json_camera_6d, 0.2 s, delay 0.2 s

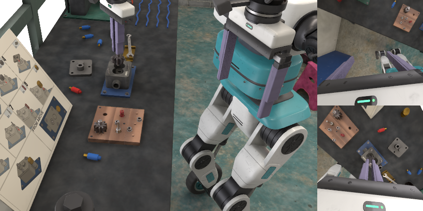R -133 -186 1137, -5 77 63, -60 -53 60, 11. L 173 -29 721, -6 77 63, -44 -59 68, 128. Base. Camera 727, 6 -77 -63
{"right": {"position": [-0.133, -0.186, 1.137], "rotation": [-0.799, 0.347, -0.490, -0.598, -0.533, 0.598], "gripper": 0.011}, "left": {"position": [0.173, -0.029, 0.721], "rotation": [-0.895, 0.241, -0.376, -0.443, -0.586, 0.679], "gripper": 0.128}, "base": [0.000, 0.000, 0.000]}

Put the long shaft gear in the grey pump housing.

{"right": {"position": [-0.136, -0.173, 1.147], "rotation": [-0.800, 0.346, -0.491, -0.598, -0.533, 0.598], "gripper": 0.000}, "left": {"position": [0.173, -0.029, 0.721], "rotation": [-0.895, 0.241, -0.376, -0.443, -0.586, 0.679], "gripper": 0.128}, "base": [0.000, 0.000, 0.000]}
